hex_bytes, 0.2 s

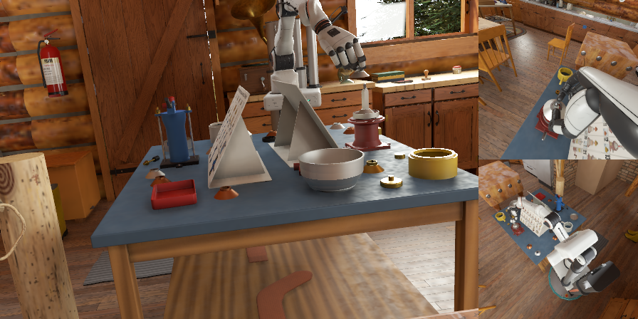R 421 94 1535, 40 92 7, 14 2 -99, 12, tips 24 41 155, 25 85 157, 9 64 89, -14 61 80, -32 59 72. Base. Camera 1097, -3 23 97, 99 11 0

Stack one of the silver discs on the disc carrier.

80F9268657D27F5889FFF800800800800800800800800800800800800800800800800800800
